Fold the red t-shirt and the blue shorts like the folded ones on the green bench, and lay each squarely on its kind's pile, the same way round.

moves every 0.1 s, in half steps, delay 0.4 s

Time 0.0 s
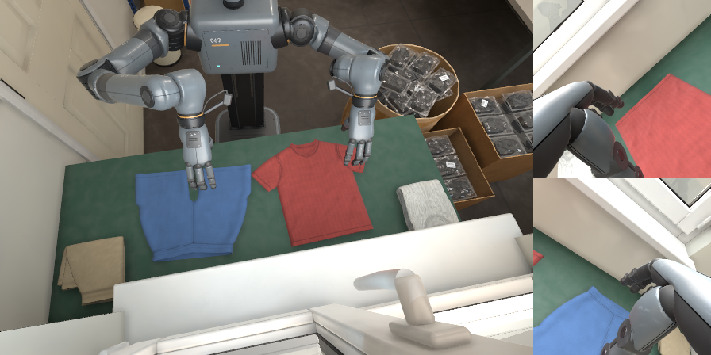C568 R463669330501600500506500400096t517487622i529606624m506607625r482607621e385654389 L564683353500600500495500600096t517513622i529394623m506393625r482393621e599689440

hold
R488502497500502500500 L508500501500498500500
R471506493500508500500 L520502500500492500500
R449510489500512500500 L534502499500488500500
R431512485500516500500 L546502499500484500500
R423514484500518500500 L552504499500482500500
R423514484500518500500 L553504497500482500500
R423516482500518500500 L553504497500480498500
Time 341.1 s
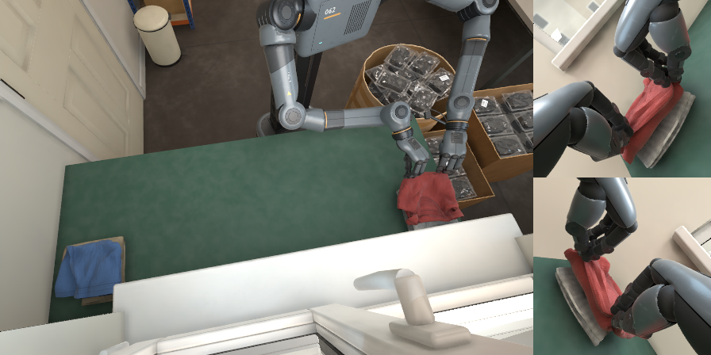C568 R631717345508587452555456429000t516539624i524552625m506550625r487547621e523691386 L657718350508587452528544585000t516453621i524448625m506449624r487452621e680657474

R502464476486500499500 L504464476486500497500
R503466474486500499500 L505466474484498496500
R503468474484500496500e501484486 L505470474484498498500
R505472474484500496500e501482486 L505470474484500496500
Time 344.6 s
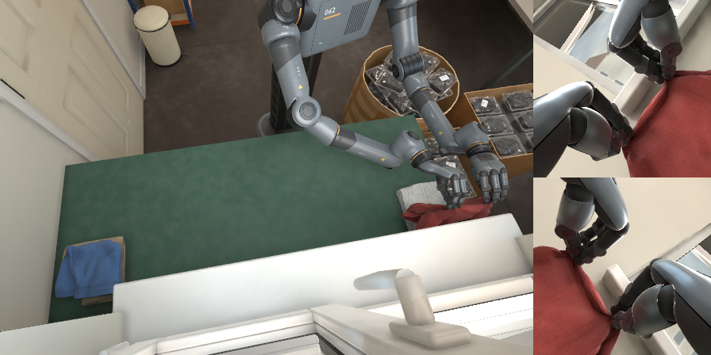C568 R638686306516535408547415476000t516539624i524552625m506550625r487547621e532675376 L664689310515535408536585538000t516453621i524448625m506449624r487452621e634696443

hold
R498500500
hold
hold
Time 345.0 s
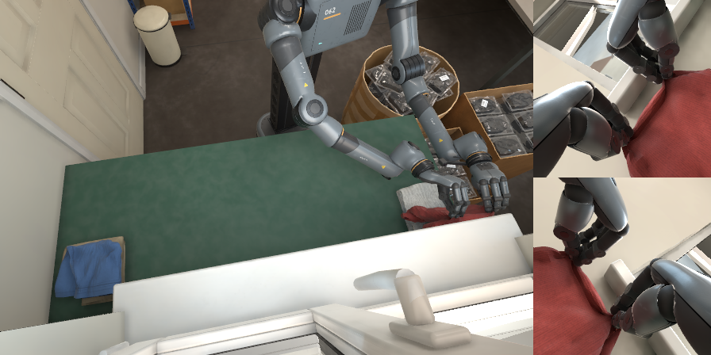C568 R639688301517531406546414480000t516540624i524552625m506550625r487547621e535674377 L664690306516531406537586535000t516453621i524448625m506449624r487452621e632692437

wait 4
R500496502 L500496502
R500492502 L502492502
R500488502 L502488504
R500484504 L500484504
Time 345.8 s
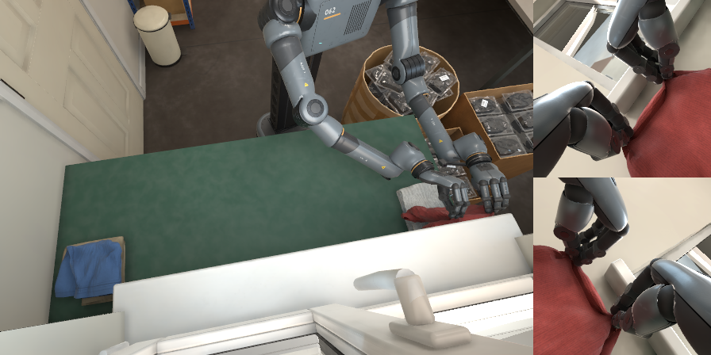C568 R638688301517531406546414480000t516540624i524552625m506550625r487547621e536674377 L664690306516531406537586535000t516453621i524448625m506449624r487452621e632692437

R500482504 L500482504
R500484504 L500484504
R500488502 L500486502
R500492502 L500490502
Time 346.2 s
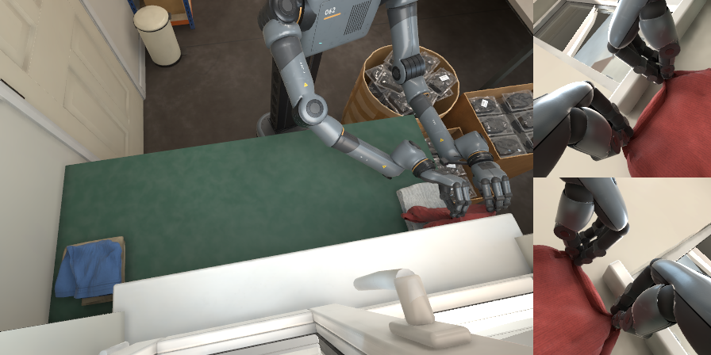C568 R639685302517531406546414480000t516540624i524552625m506550625r487547621e535673377 L665688306516531406537586535000t516453621i524448625m506449624r487452621e633693438

hold
hold
hold
hold
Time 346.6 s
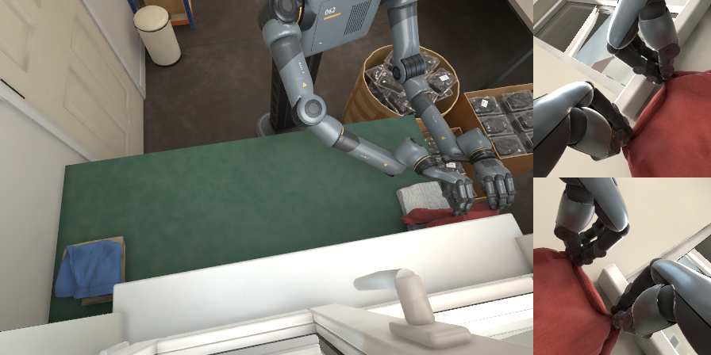C568 R639683302517531406546414480000t516540624i524552625m506550625r487547621e534673376 L664685307516531406537586535000t516453621i524448625m506449624r487452621e633693439

hold
hold
hold
hold
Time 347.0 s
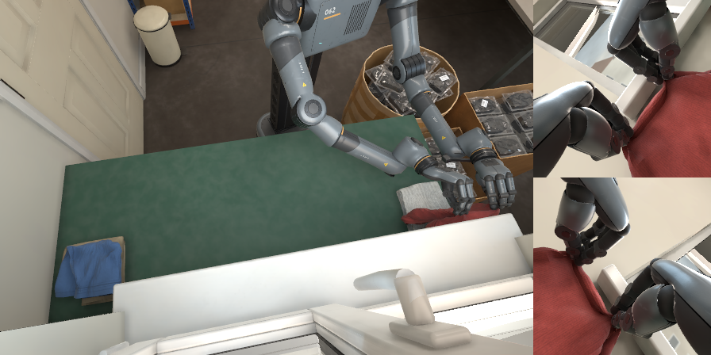C568 R639683302517531406546414480000t516540624i524552625m506550625r487547621e534673376 L664685307516531406537586535000t516453621i524448625m506449624r487452621e633693439

R500498500
hold
hold
hold
hold
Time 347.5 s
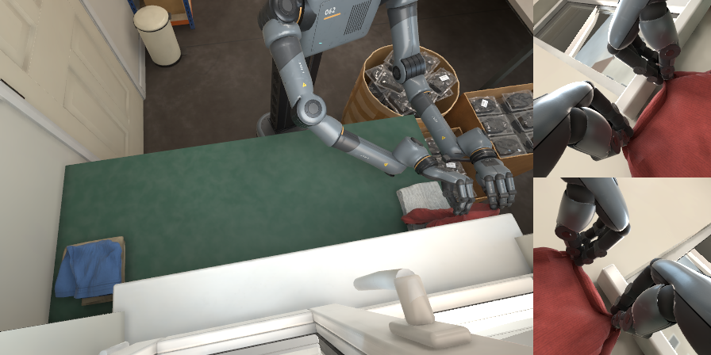C568 R639683302517531406546414480000t516540624i524552625m506550625r487547621e534673376 L664685307516531406537586535000t516453621i524448625m506449624r487452621e633693439

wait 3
R498500502
R488496503502500502500 L490496501502498500500
R478492504 L480492504504498500500
R465488507504500500500 L467488507506500501500
R459488508506502501500 L459488506506500501500
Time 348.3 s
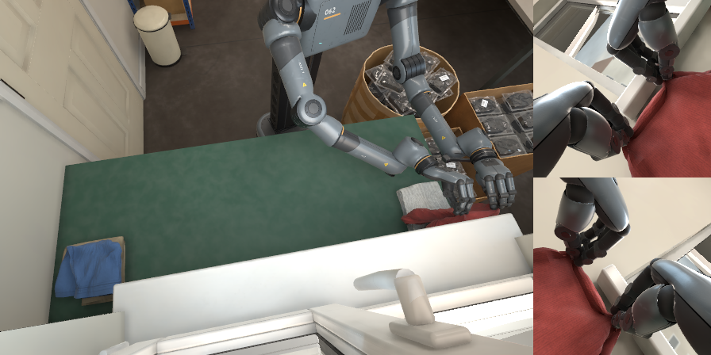C568 R639683302517531406546414480000t516540624i524552625m506550625r487547621e534673376 L664685307516531406537586535000t516453621i524448625m506449624r487452621e633693439

R455490504508502503500 L455490504506500501500e493512513
R456492500506500503500 L456494502506500501500e493508509
R454498497504500500500 L454496497504500500500e491508507
R454500497504500500500 L456500496502500500500e488508503
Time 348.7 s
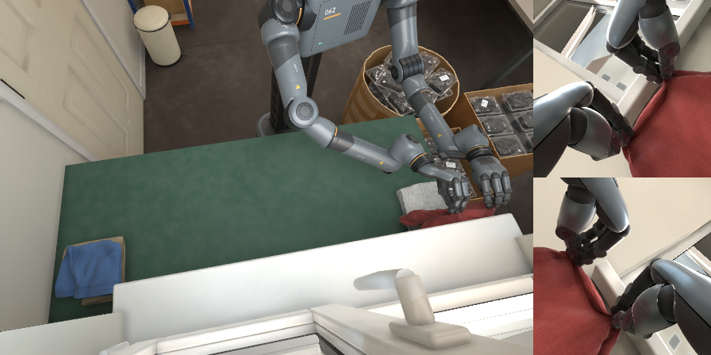C568 R632681304516534407547415477000t516540624i524552625m506550625r487547621e526674374 L658683308517535408536585538000t516453621i524448625m506449624r487452621e633696442

R454502495 L454500495502500500500e484506500
R454500493 L454498495502500500500e482504498
R454502493 L454500493502500500500e480504496
R452500493502500500500 L456502494
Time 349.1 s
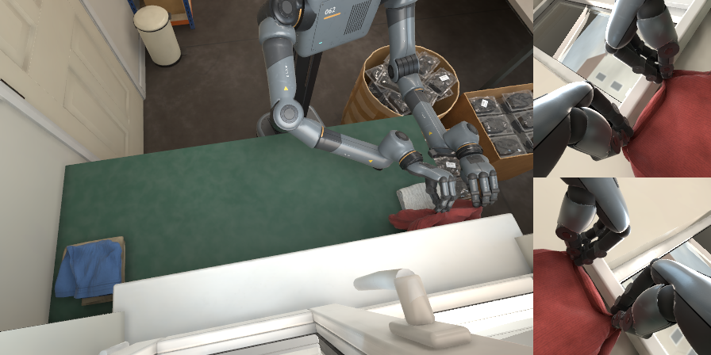C568 R622680303516538409548417473000t516540624i524552625m506550625r487547621e515674373 L648682308516538409536584541000t516453621i524448625m506449624r487452621e631698444

R453500491e456490498 L454502493502500500500
R455502491502500500500e460488498 L455502491
R454502493 L455502491
R454502493502502500500 L454502493502500500500
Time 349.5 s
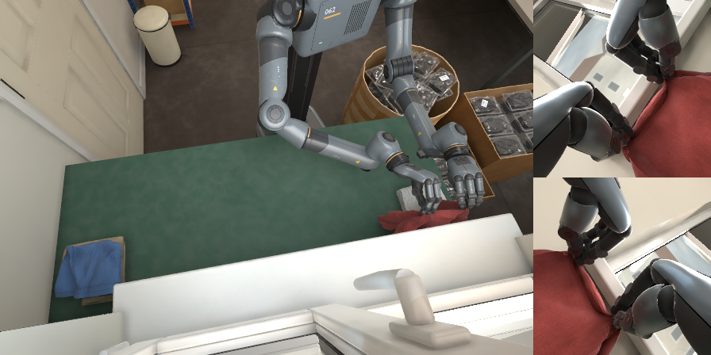C568 R612680302516539409548417473000t516540624i524552625m506550625r487547621e505674372 L638683306516539409535583542000t516453621i524448625m506449624r487452621e626699444

R455504491504502500500 L456502494504500500500
R457506492504500502500 L458504494504500500500
R457508492504500502500 L457508492504500500500
R457510492506500501500 L457512492506500501500
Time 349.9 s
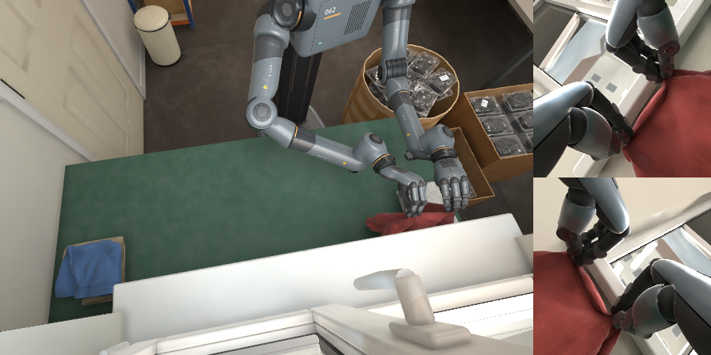C568 R602680300515540410548417471000t515540624i524552625m506550625r487547621e496672373 L628683304516540410535583544000t516453621i524448625m506449624r487452621e621700443

R456516494506500501500e465488507 L458514494506500503500
R460516494506500501500e467486507 L460516494506500503500
R468514495 L470514495504500500500
R478508496502500500500 L478508496502500500500
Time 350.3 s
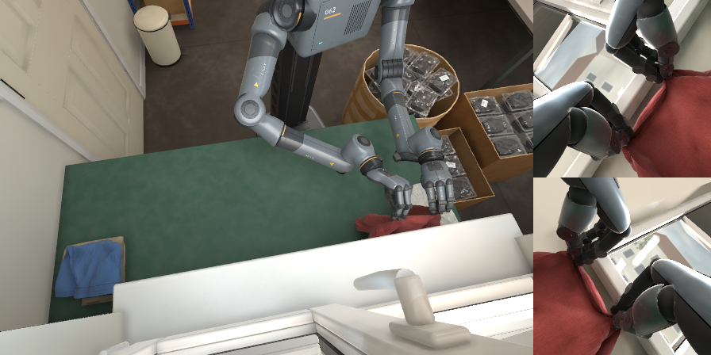C568 R592682298515544411549419468000t515540624i524552625m506550625r487547621e487670375 L618685303516544412535581547000t516453621i524448625m506449624r487452621e618700441

R490504499 L490504499502500500500
hold
R500500500 L502500500
hold
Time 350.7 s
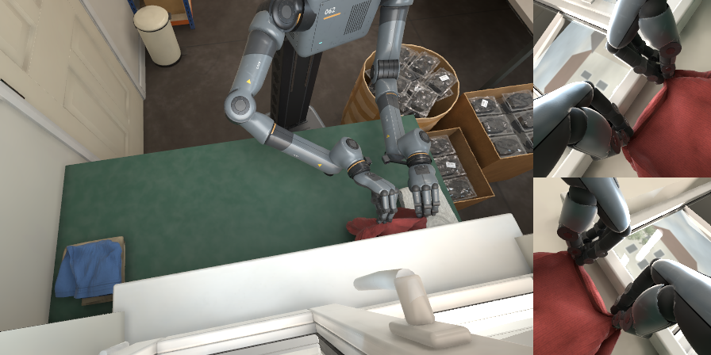C568 R585685297515546413549420466000t515540624i524552625m506550625r487547621e482668376 L611688301516547413534580549000t516453621i524448625m506449624r487452621e613699441

hold
hold
hold
hold
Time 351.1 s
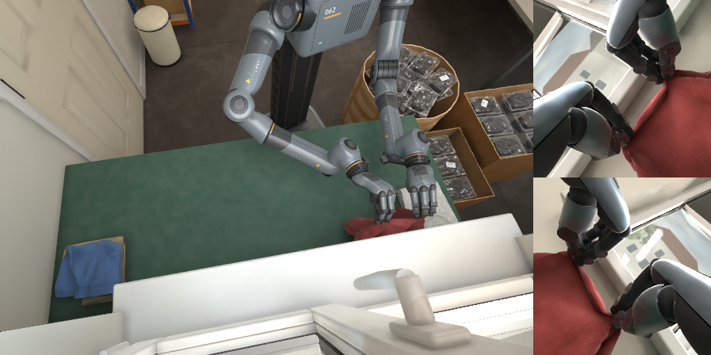C568 R585686297515546413549420466000t515540624i524552625m506550625r487547621e481668376 L611688301516547413534580549000t516453621i524448625m506449624r487452621e614699440

hold
hold
hold
hold
hold
